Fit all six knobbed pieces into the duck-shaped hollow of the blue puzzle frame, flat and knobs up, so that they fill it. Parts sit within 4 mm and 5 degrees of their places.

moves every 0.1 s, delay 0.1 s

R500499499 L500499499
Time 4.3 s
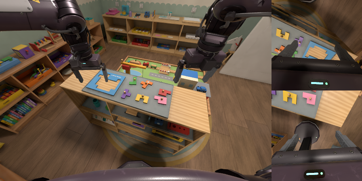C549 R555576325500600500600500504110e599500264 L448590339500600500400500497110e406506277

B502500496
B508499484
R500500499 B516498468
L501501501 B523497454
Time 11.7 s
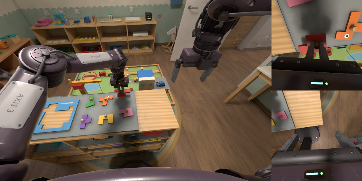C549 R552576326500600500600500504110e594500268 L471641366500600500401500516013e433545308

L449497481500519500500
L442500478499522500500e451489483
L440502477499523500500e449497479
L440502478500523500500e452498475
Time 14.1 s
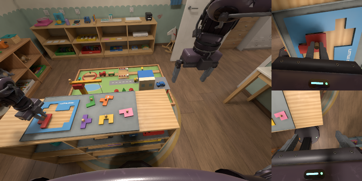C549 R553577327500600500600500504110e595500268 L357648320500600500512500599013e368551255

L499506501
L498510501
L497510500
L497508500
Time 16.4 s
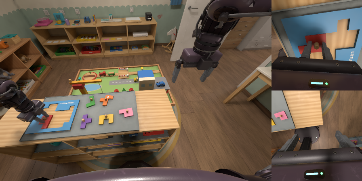C549 R553577327500600500600500504110e595500268 L357651320500600500512500599029e368552256

L505483504
L512486509
L524491517
L535497524
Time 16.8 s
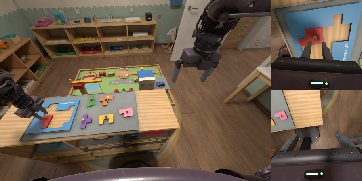C549 R553577327500600500600500504110e595500268 L361643323500600501512499599029e368551255

L545501530
L553502534
L555501535
L555502535e522494538
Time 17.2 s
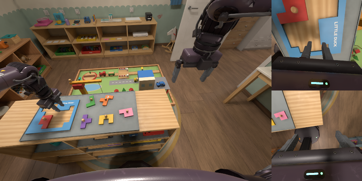C549 R553577327500600500600500504110e595500268 L382642336500600500512500599029e372549266

L555502535e527495540
L554501534e530496538
L548502530
L540503526
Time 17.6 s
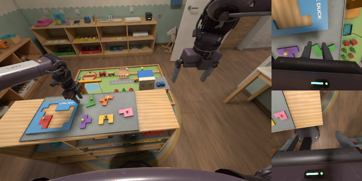C549 R553576327500600500600500504110e595500268 L407642350500600500512500599029e384547284

L527509518
L516514511
L507511506
L501505503
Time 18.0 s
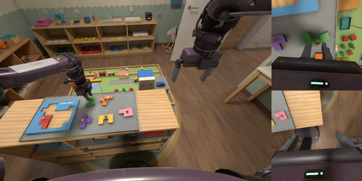C549 R552576327500600500600500504110e594500268 L418645357500600500512500599029e393550293

hold
hold
L499511501
L499519501500500500493
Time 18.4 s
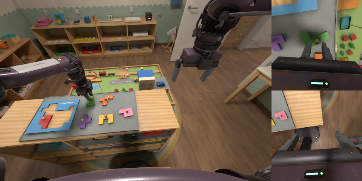C549 R552576327500600500600500504110e595500268 L418646357500600500512500599029e394550293

L498519501
L498514502
L499508501
hold
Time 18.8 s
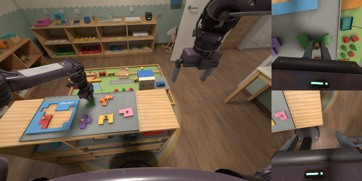C549 R552576327500600500600500504110e595500268 L418652357500600500512500599022e395553294

hold
L499502501499500500478
L499502501
L499502501500500500500
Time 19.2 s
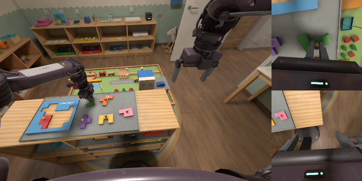C549 R552576327500600500600500504110e595500268 L418652357500600500512500599014e395554295

hold
hold
hold
L499493501
L498482501
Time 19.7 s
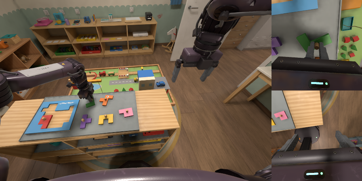C549 R552576327500600500600500504110e594500268 L418652357500600500512500599013e395554294

L495476499500504500500
L490476496500510500500
L482482493499518500500
L473490489499527500500
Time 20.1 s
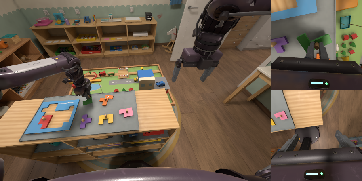C549 R552576327500600500600500504110e594500268 L416642356500600501520500598013e392549291

L466497486500534500500e483487482
L462501483500539499500e482486479
L460502482499541500500e482491478
L460502482499541500500
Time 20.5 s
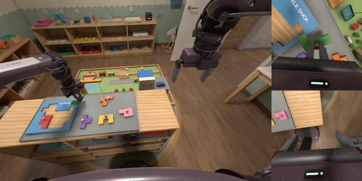C549 R552576327500600500600500504110e595500268 L402640349500600500564500576013e384544284

L460502483500541500500e482501476
L460502483500541500500e483500475
L460502482499542500500e485501476
L461502483499541500500e487503478
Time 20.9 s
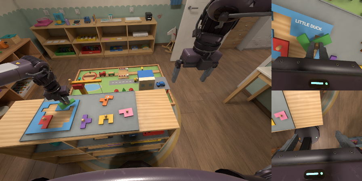C549 R552577327500600500600500504110e595500268 L385640341500600500597500524013e377544274

L464503484499536500500
L470502488500531500500e491504483
L479504492500522500500
L487509495500513500500
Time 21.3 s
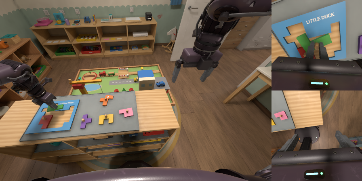C549 R553577327500600500600500504110e595500268 L370640334500600500595500468013e373546266

L493519499500506500500
L497526501e498512499
L499518502
L499507501
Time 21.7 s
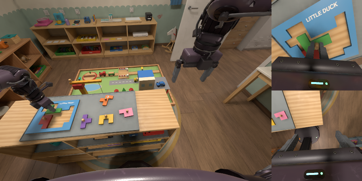C549 R553577327500600500600500504110e595500268 L366647332500600500590500457013e372550266

hold
hold
L499505500
L499509500
